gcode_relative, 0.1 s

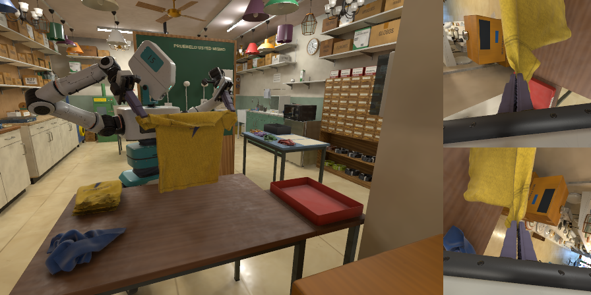R 509 -216 1228, 70 17 -69, 70 0 71, 4. L 510 218 1229, 70 -17 -70, -71 0 -71, 2. Base. Camera 1298 -511 1306, -74 63 -24, 64 76 0

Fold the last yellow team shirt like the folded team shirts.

T1 G91 G1 X0.0 Y0.0 Z0.0 A0.0 B0.0 C0.0 S5.0
T2 G91 G1 X0.3 Y0.8 Z0.0 A0.0 B0.0 C0.0 S2.9
